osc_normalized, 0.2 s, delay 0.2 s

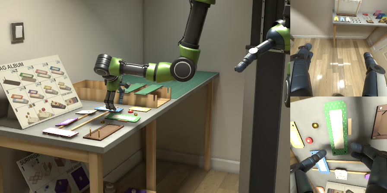R 268 -587 61, -14 -9 -99, 87 47 -16, 57, tips 0 -38 135, 12 36 137, -12 36 137. L 491 417 395, 76 30 -57, 38 -92 2, 126, tips 0 75 145, 12 -74 147, -12 -74 147. Base. Camera 1221 942 547, -57 -78 -24, -81 59 0

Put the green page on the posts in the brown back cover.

[0.000, 0.000, 0.000, 0.000, 0.000, 0.000, 0.09, 0.000, 0.000, 0.000, 0.000, 0.000, 0.000, 0.000, 0.000, 0.000, -0.003, 0.005, 0.003, 0.000, 0.000, 0.000, -1.00, 0.000, 0.000, 0.000, 0.000, 0.000, 0.000, 0.000, 0.000, 0.000, 0.000, 0.000, 0.000]
